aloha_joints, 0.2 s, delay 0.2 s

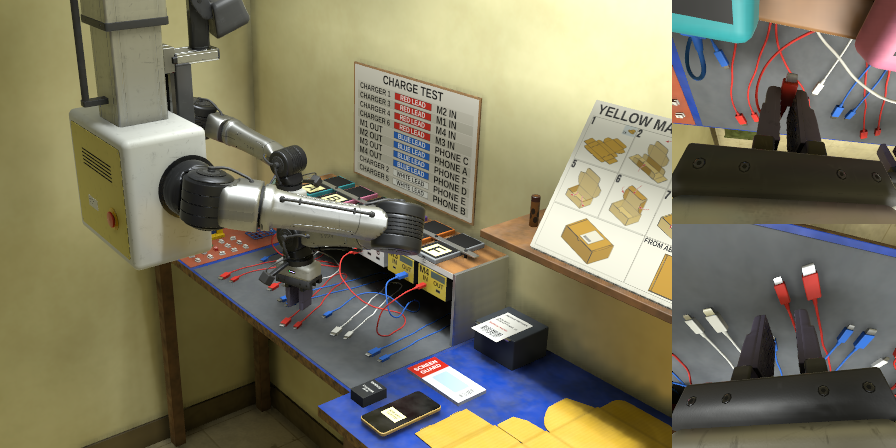R joints 80 37 -116 134 -118 74 -99, 308 -135 887, 0 -1 -100, -37 93 -1, 23. L joints 82 37 -98 113 -101 80 78, 453 126 957, 0 0 -100, 0 -100 0, 11. Torso joints 378. Camera -680 -1661 1854, 54 75 -39, 81 -58 0
[1.435, 0.640, -1.715, 1.976, -1.763, 1.405, 1.356, 0.12, 1.397, 0.653, -2.025, 2.331, -2.068, 1.288, -1.735, 0.24, 0.378]

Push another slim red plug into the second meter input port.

[1.434, 0.640, -1.714, 1.975, -1.763, 1.405, 1.364, 0.00, 1.394, 0.650, -2.046, 2.322, -2.093, 1.266, -1.824, 0.24, 0.378]
